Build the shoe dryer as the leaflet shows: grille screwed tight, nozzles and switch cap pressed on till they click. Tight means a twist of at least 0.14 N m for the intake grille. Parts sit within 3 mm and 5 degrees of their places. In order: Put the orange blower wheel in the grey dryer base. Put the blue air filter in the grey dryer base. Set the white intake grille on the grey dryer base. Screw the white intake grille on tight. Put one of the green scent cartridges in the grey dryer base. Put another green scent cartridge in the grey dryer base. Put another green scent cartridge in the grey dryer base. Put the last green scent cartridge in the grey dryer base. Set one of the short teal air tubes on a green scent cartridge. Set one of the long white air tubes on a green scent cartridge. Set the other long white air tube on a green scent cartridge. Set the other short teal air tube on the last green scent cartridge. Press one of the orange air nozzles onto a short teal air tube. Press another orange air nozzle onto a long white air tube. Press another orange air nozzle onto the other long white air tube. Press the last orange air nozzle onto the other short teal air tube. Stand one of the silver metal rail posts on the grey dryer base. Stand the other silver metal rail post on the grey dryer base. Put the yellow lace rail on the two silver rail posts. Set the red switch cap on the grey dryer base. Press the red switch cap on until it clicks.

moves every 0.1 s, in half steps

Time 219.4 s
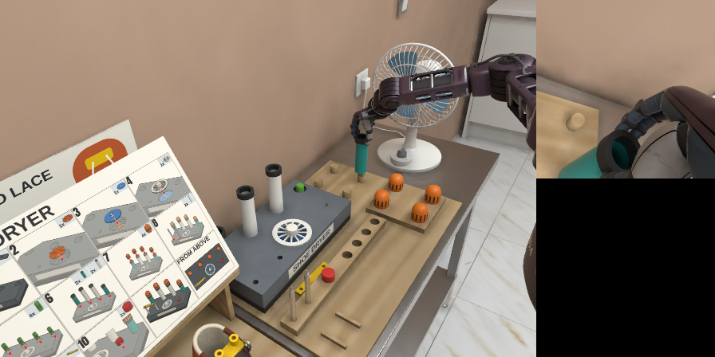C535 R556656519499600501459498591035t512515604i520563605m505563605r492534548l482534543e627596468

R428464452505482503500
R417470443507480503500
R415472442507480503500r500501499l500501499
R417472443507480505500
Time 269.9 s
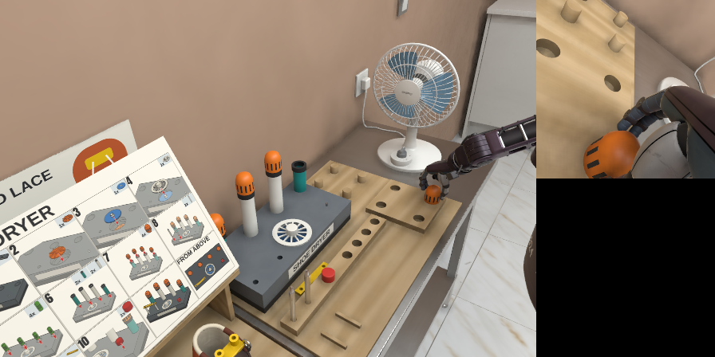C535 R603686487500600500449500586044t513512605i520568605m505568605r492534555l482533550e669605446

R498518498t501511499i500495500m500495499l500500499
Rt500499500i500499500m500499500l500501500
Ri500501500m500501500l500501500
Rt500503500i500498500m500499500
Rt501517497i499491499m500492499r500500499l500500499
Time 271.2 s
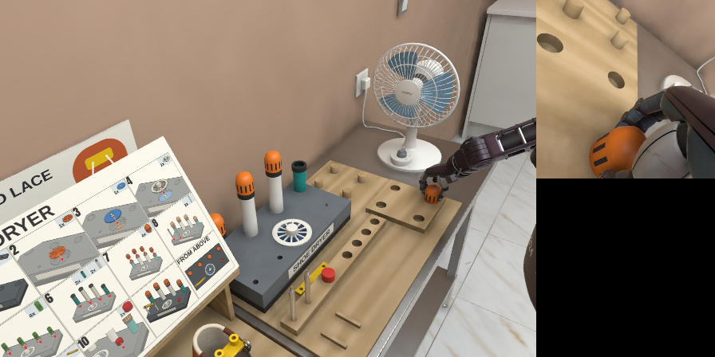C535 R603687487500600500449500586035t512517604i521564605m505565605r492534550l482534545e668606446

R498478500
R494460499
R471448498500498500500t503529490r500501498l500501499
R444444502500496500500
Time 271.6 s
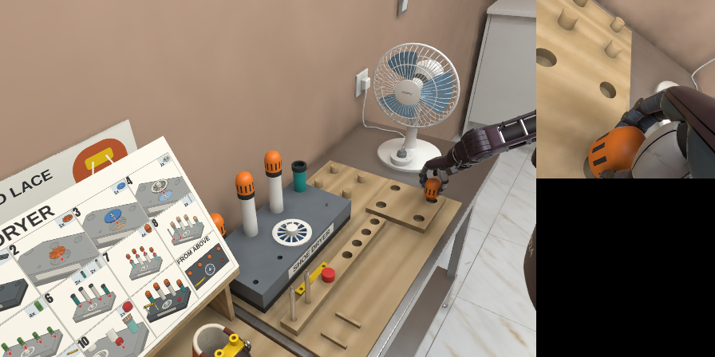C535 R601680487500600500448500586035t513517604i521563605m505564605r491534548l482534544e668602446

R418450506500494500500
R404458506500492500500e446498546
R400460505500492500500
R400460507500492500500
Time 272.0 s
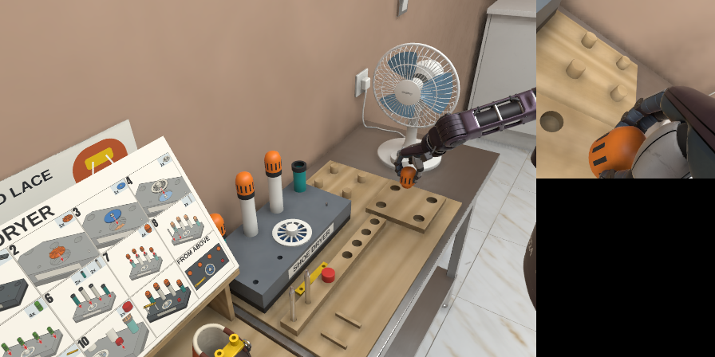C535 R582670488500600500444500583035t513517604i521563605m505564605r492535547l482535543e657601456

R398462505500492500500
R398462505502492500500
R400460505502492500500
R400460505500492500500
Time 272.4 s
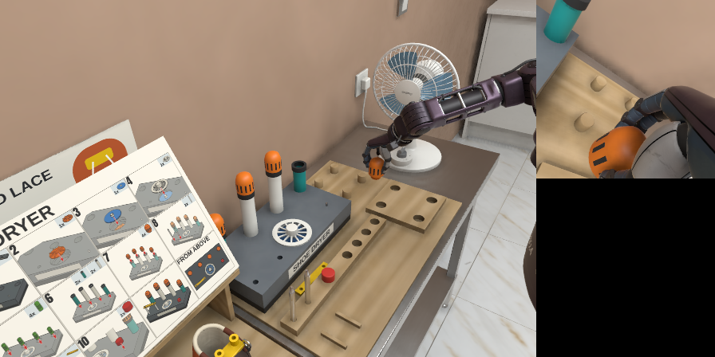C535 R560662490500600500439500579035t513517604i521563605m505564605r492535547l482535543e639598465

R402462504500492500500
R402462506500490502500
R400460507500490502500
R400460505500492500500
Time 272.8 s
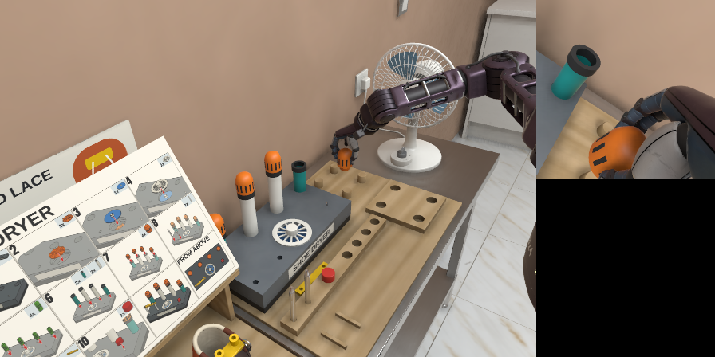C535 R541655491500600500434500576035t513517604i521563605m505564605r492535547l482535543e620594469

R402460504502492500500e407472499
R402462504502492502500
R402466504502492502500
R414480505500494502500
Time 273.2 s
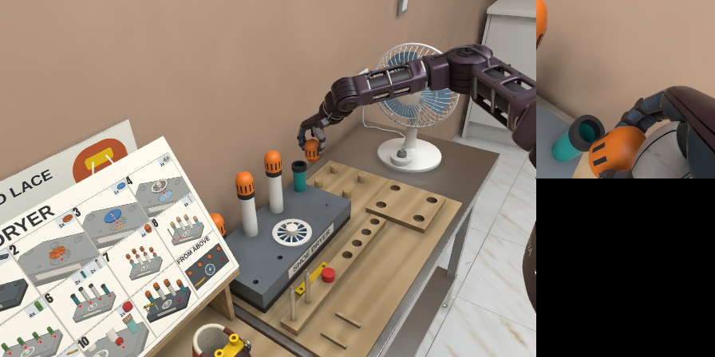C535 R519647492500600500430500571035t513517604i521563605m505564605r492535547l482535543e600589468

R446504502500496502500
R480524499
R500520498
R504506499
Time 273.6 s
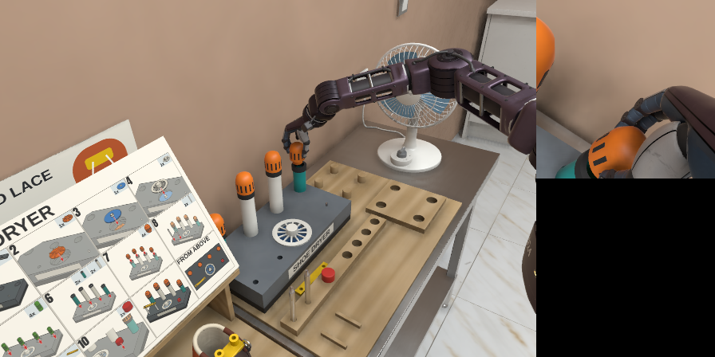C535 R509649493500600500428500569035t513517604i521563605m505564605r492535547l482535543e592590466

hold
hold
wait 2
R504498497
R506498497
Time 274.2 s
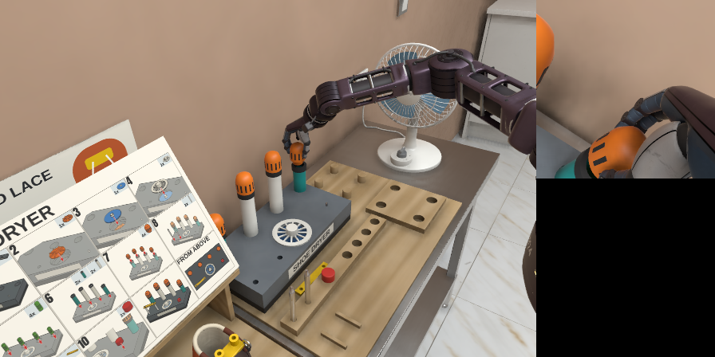C535 R510649493500600500428500570035t513517604i521563605m505564605r492535547l482535543e592590467

hold
Rt504529490i497484496r500501500l500501499
hold
R501498496
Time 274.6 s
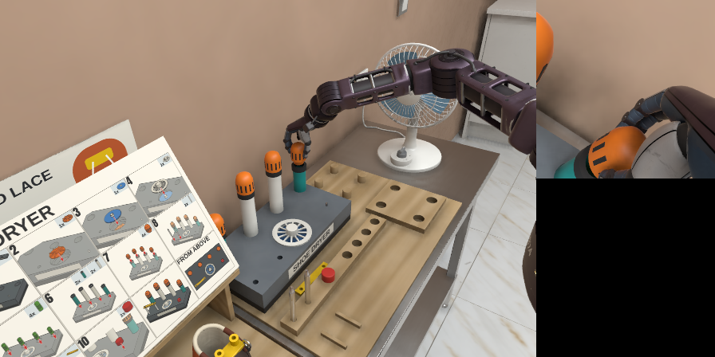C535 R510649493499600500428500570035t514517604i520564605m505564605r492535547l482535543e593590467

R501498496500500498500
R502502498498500498500
R500506500
R500510500498500500500
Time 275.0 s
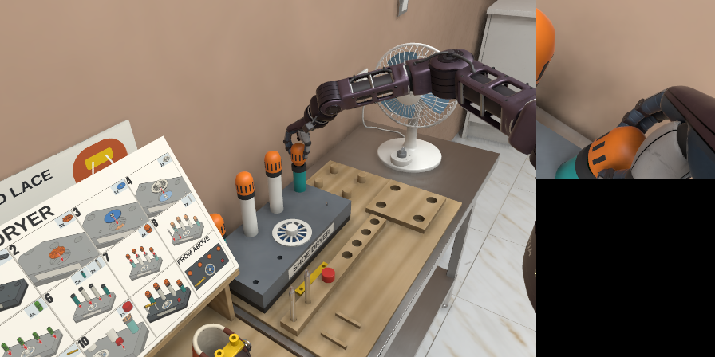C535 R510650493500600499428501569035t514517604i519564605m505564605r492536547l482535543e592591467

R500512498
R501514496t501530490
R502514498
hold
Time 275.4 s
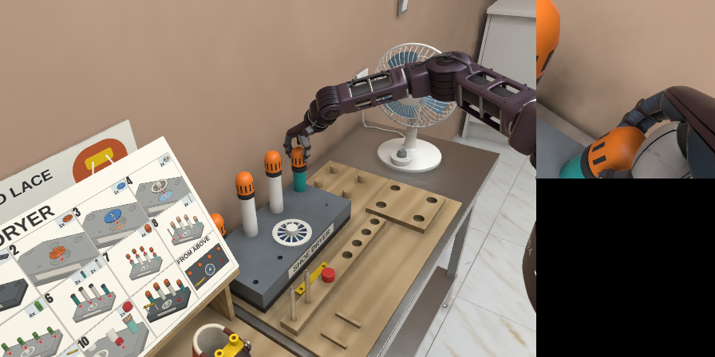C535 R510653493500600498428501569035t514517604i519564605m505564605r492536547l482535543e592592466

R502500498
hold
hold
R502502498
R502508498
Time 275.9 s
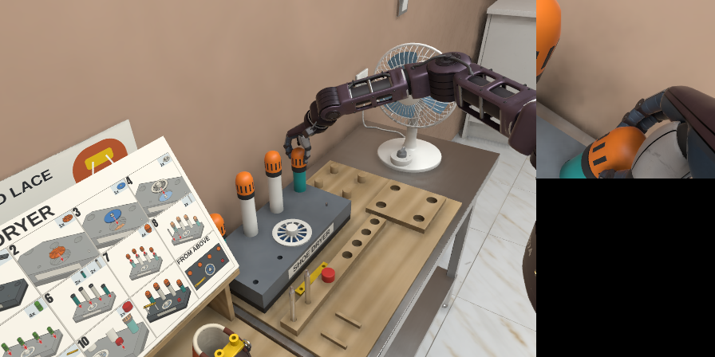C535 R510653493500600498428501569035t513517604i519564605m505564605r492536547l482535543e592592466

R502510498
R502512498
R502512498500500498500
R502510498
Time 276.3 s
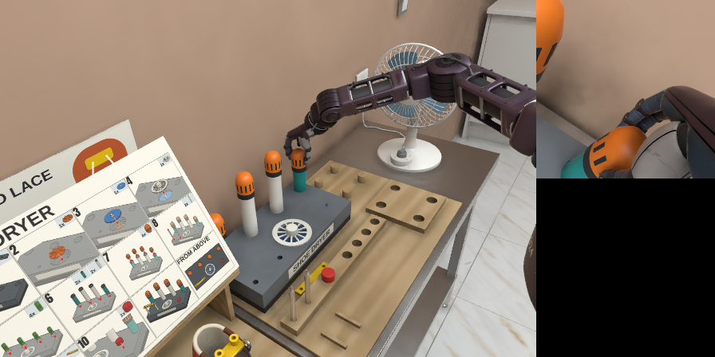C535 R510654493500600499428501569035t513517604i519564605m505564605r492536547l482535543e592593466

R502506498
R502500498
R502496498
R502494498
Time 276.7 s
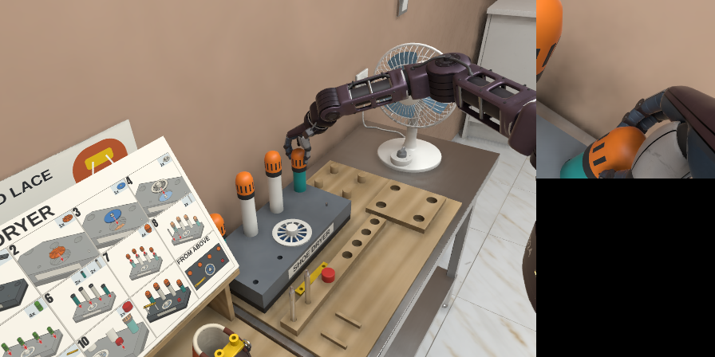C535 R510654493501600498428502570035t513517604i519564605m505564605r492536547l482535543e592592466

R502492498t501529490i499485497
hold
R501496496
hold
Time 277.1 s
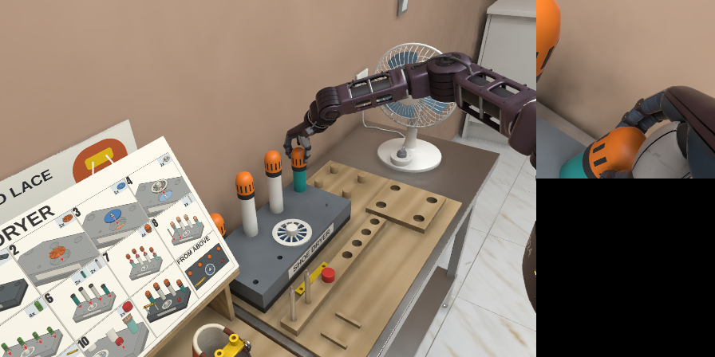C535 R510653493500600498428501569035t512517604i520564605m505564605r492536547l482535543e592592466

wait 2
R502502498
R502504498t501523494i498488498m500489497
R501504496t500508499i499496500m500496499
R501500496t500499500i500501500m500501500
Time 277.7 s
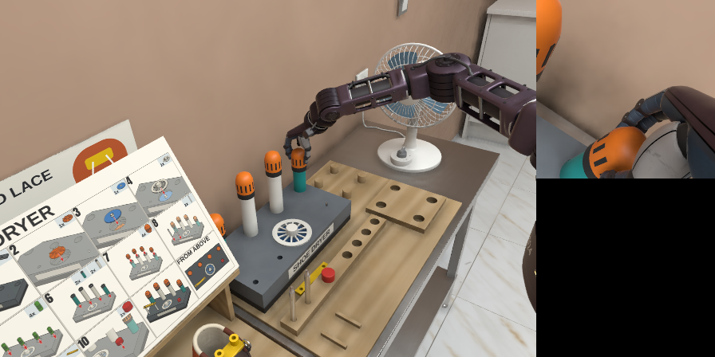C535 R510654493500600498428501569036t512516604i520564605m505564605r492536547l482535543e592593466

Rt500497500i500503500m500503500
Rt500496500i500505500m500505500
Rt500493500i500506500m500506500r500500501l500499503
Rt500495500i500503500m500503500r500498505l500499502
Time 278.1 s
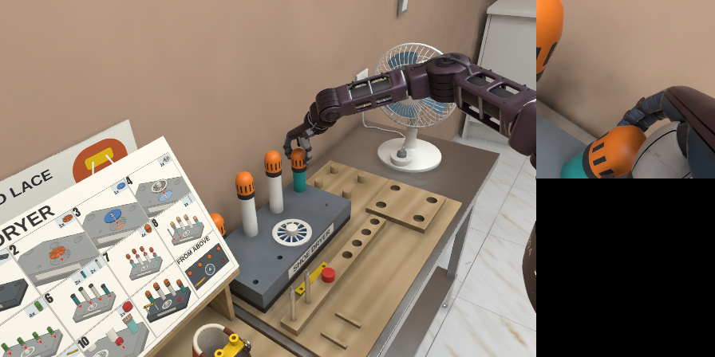C535 R510654493501600498428502569045t512511605i520569605m505569605r492536547l482535543e592593466

Rt501498500i500499500m500499500r500499504l500499504
Ri500498500l501498503
Rr500500502l501498503
Rt500501500l501499502
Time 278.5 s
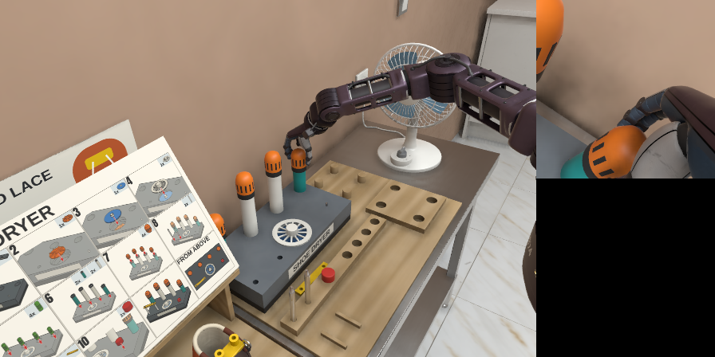C535 R510654493501600498428502569047t513509605i520568605m505569605r492534553l482533548e592593466

Rr500500502
R502496498r500500502l500500502
R502478498e504484499
R500456498r500500502
R499440494
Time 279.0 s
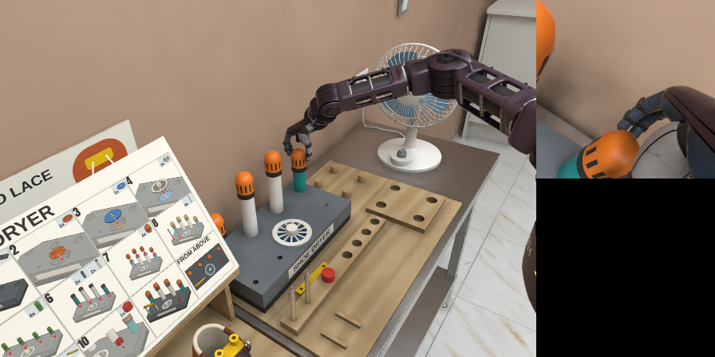C535 R510651493501600498428502569046t513510605i520568605m505569605r492534554l482533550e592590466

R500434488500498500500t500506500i500494500m500494500
R498434458500488500500t500503500i500499500m500499500
R493436426500478500500t501512498i500494499m500495499r500500499l500500499
R490440406502474500500t500504500i500495500m501495500r500499500l500501500
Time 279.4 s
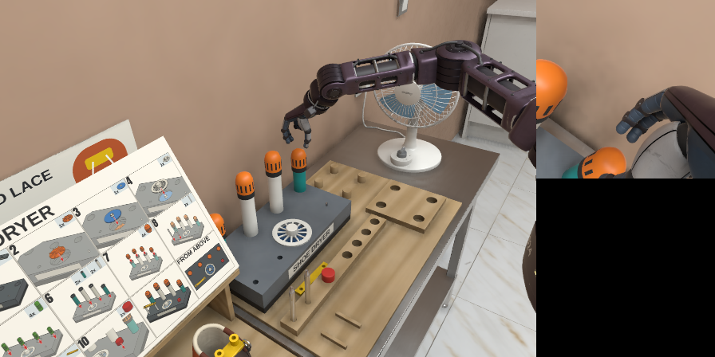C535 R509636485500600498423501563038t513515604i520565605m505566605r492534555l482533550e595585467

R489450398500472500500t500504500m501495500l500500501
R491478394500470500500t499502501i500496501m500496501l500500501e495484497
R488504393500470500500t500502500i500499500m500499500e487492496
R488524393500470500500t501513497i499493498m499493498r500501498l500500498e479502495
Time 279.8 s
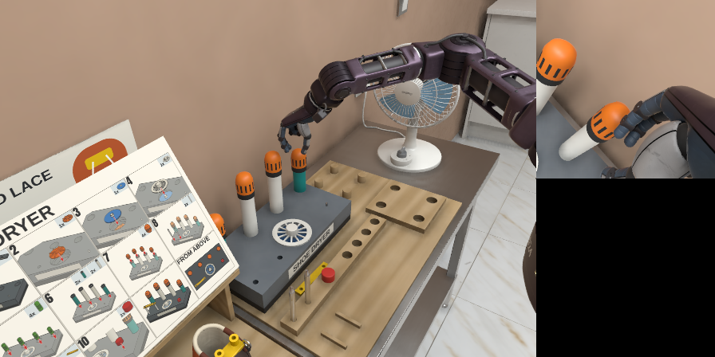C535 R507630463500600500411500545028t513520605i520559606m505560605r492533556l482533550e594582466

R488536393498468498500t500501500i500498500m500499500r500501500l501500500e475504494
R491538394498470500500t500508498i500494499m500496499r500500499l501500499
R490538392500470500500t499495501i501502501m500501501r500500501l500500501
R490538392500470500500
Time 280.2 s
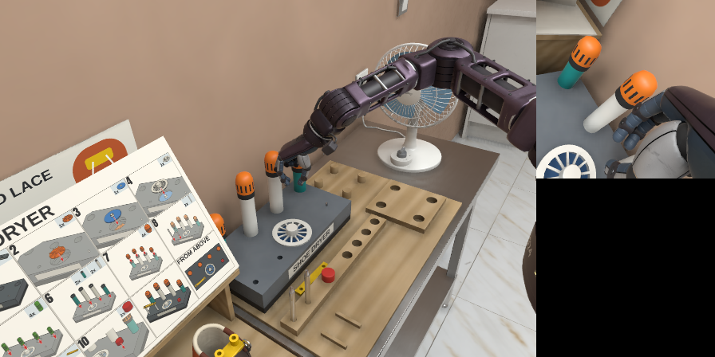C535 R505638441501600500403501524017t513526603i520555605m505556604r492534555l482533550e587584464

R489538395500470500500
R489538395500470500500e448512479
R491538394500470500500e446508474
R490538392498470502500e445514472
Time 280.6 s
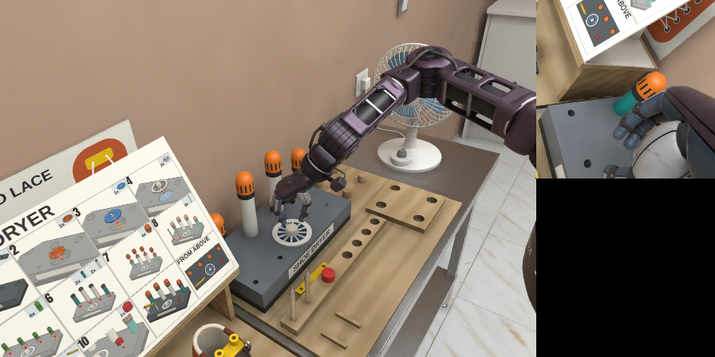C535 R502647418501600501400501502024t512521604i520558606m505557605r492534555l482533550e576586459

R491538394498470502500e442518466
R489536397500470500500e440520460
R490536404500472500500e448524463
R494536430500480500500
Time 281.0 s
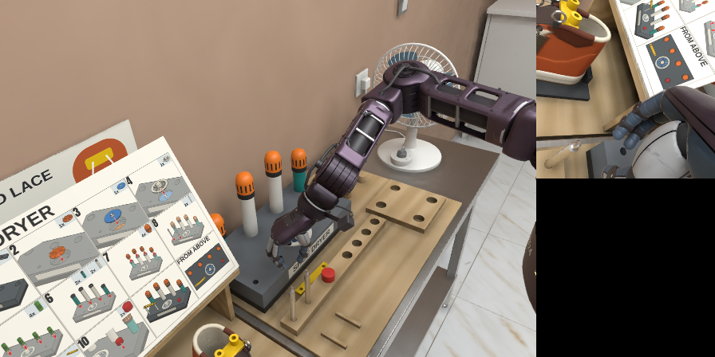C535 R500654399501600500402501482024t512521604i520558606m505557605r492534555l482533550e563591451

R498534462500490500500
R502522484
hold
hold
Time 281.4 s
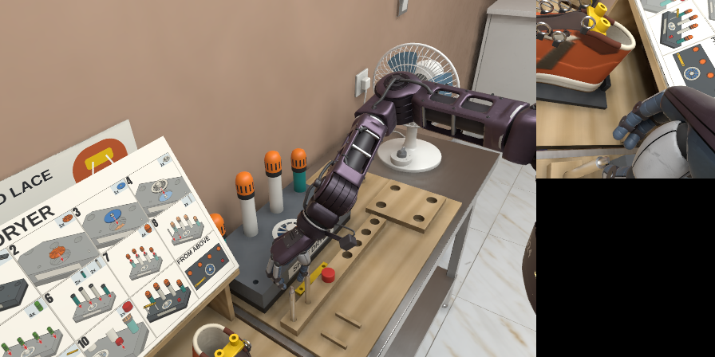C535 R500660392501600500403501475024t512521604i520558606m505557605r492534555l482533550e560594449

R500498498
R500500498500500502500
R500512498
R500526500498500502500
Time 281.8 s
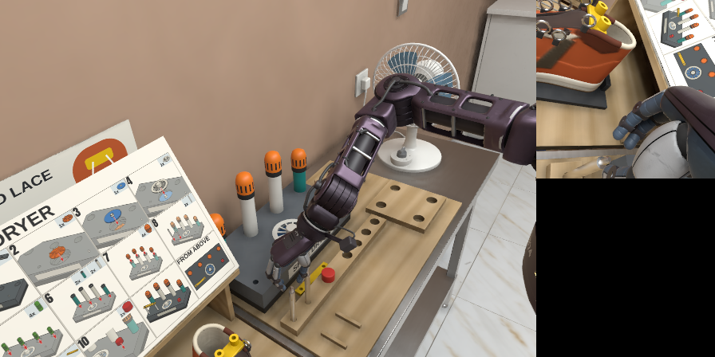C535 R499662392500600500403500475024t512521604i520558606m505557605r492534555l482533550e560595449

R500534500
R500534498t500504500i500496500m500496500
R501532496i500497499m500498499l500500499
R502528498i500497500m500497500l501500500
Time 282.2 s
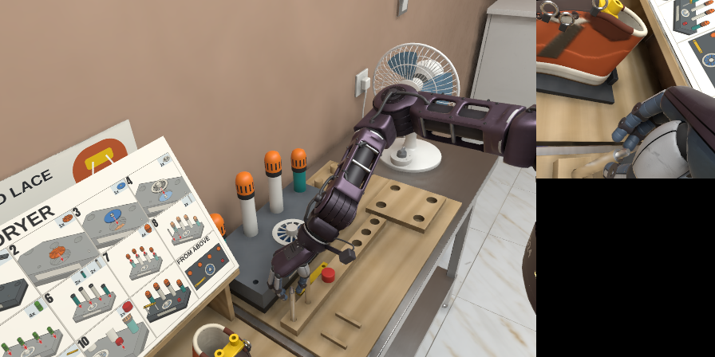C535 R499669392499600499403499475018t512524604i520555605m505555605r492534555l482533550e560601448

R502516500t500503500i500498500m500499500
Rt500499500i500501500m500501500
Rt500504499i499498499m500498499
Rt500503500i500495500m500496500
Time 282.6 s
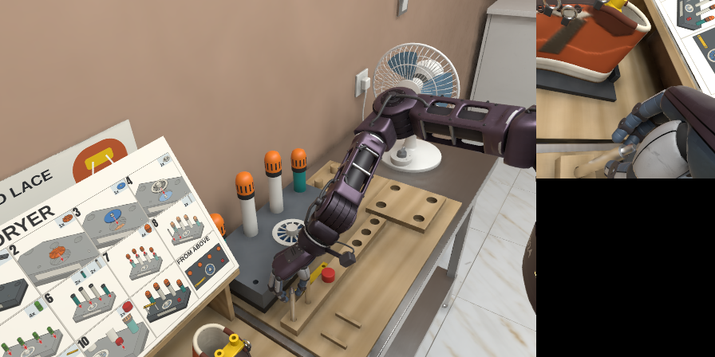C535 R499671392499600500403499475015t513527604i520553605m505554604r492534555l483533550e561602448

Ri500496501
Rt500502501i500496501m500497501
Rt500503501i500494500m500496501
Rt500504500i500493499m500495500
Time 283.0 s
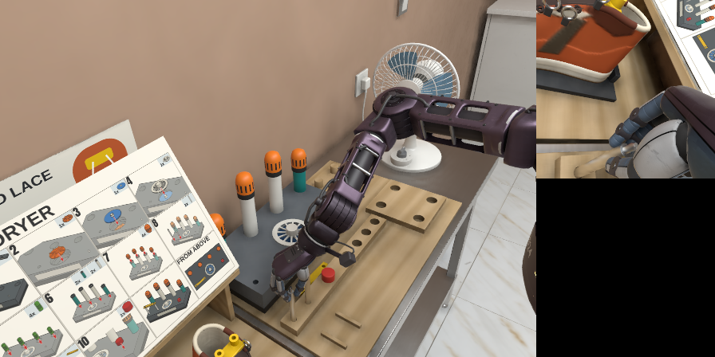C535 R499671392499600500403499475008t513529605i520549606m505550606r492534555l483533550e561602448

Rt500502500i500493499m500494500
Rt500504499i499497499m500498499
Rt501510497i499497498m500498498r500500499l500500499
Rt502515495i498496498m500496497r500500497l500500498
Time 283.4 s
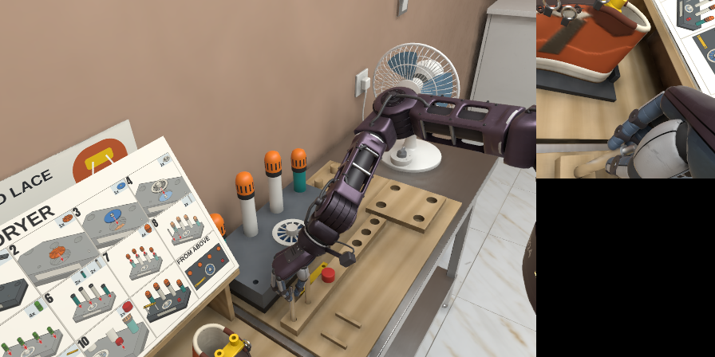C535 R499671392499600500403499475005t512530605i520546606m505548606r492534555l483533550e561602448

Rt502515495i498494498m500495497
Rt501513496m500494497l501500498
Rt501512496i498492497r500500498l501500498
Rr500500498
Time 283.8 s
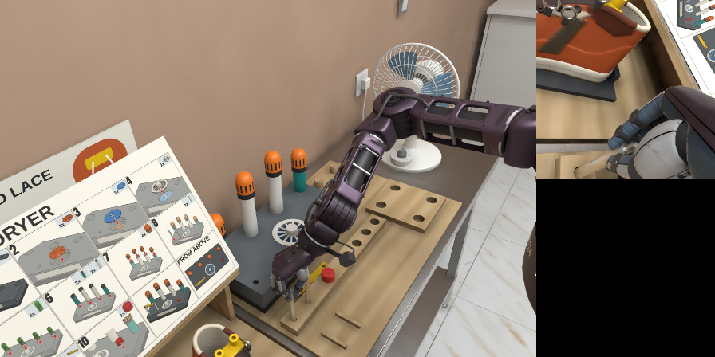C535 R499671392499600500403499475004t512531605i520546606m505548605r492534552l483533547e561602448

Ri499493497r500500498l500500498
hold
R500496498r500500498l500500498
R499482496
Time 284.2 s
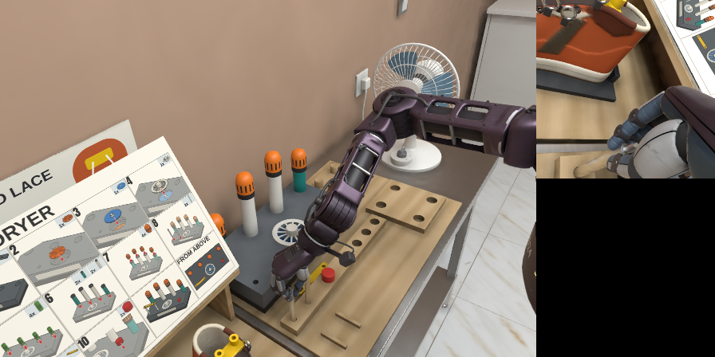C535 R499671392499600500403499475003t512531605i521545605m505548605r492534550l483533545e561602448

R500464498e501468504
R497448505500506502500r499501498l500501499
R490442512501512506500
R483446521501520510500
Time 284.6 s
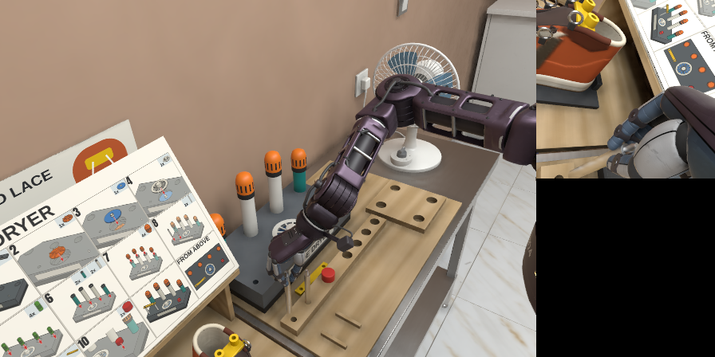C535 R497659394496600500402496481003t512531605i521545605m505548605r492534548l482534544e561596449

R476454528502528514500
R474462530500530514500t502512495i498495498r500501499l500501499
R472466530500530514500
R472470530500530516500
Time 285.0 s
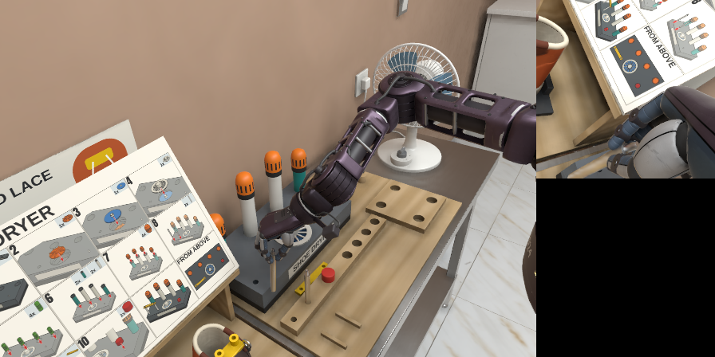C535 R492652400487599501401487501003t513531604i520546605m505548605r492535547l482535543e563595451

R474476528500530516500
R474484528502530514500e495502497
R477494524502526512500
R486510514501516508500
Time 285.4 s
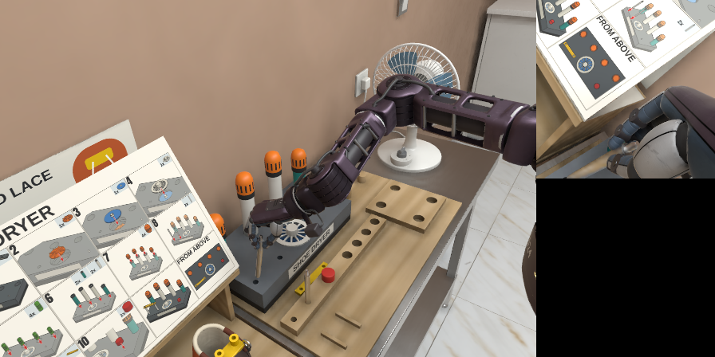C535 R485649407477597506406476523003t513531604i520546605m505548605r492535547l482535543e561596450

R497524505
R502520498
hold
hold
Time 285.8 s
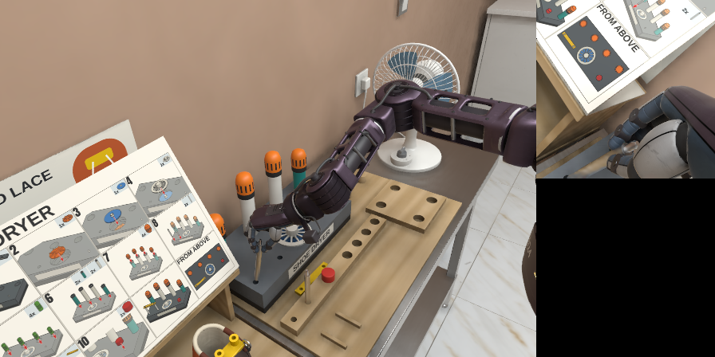C535 R485652408477597506406476524003t513531604i520546605m505548605r492535547l482535543e561599449

hold
hold
R502504498501500506500
R504508497504500512500
R506508497504500512500
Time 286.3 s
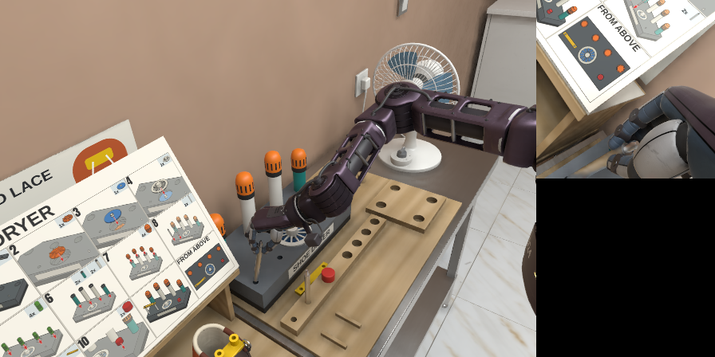C535 R485653408473596507407472524003t513531604i520546605m505548605r492535547l482535543e562600449

R506506497503500510500
R504506497
R504506497501500504500
R503504495
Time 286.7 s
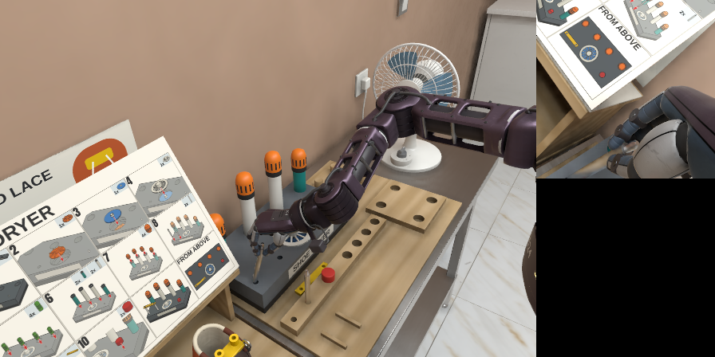C535 R486655407468594508409467523003t513531604i520546605m505548605r492535547l482535543e562603450

R505502495
R507502495e500496500
R508502497t502511497m499493497r500501500
R504504497
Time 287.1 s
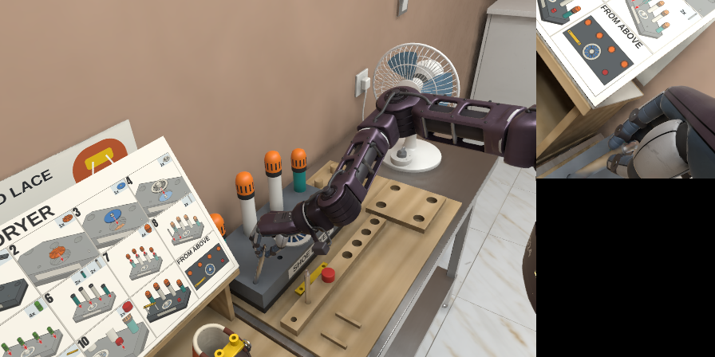C535 R487656407468594508409467523004t513531604i520546605m505548605r492535547l482535543e562603450

R502506498
R500504498
hold
hold
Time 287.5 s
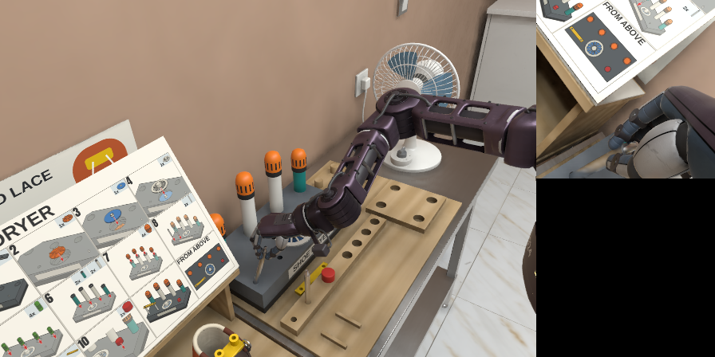C535 R487657407468594508409467523003t513531605i520546605m504548605r492536547l482535543e562603450

hold
R494498499499502492500
R484498502498502484500
R474500504495500477500t501512496i499494498
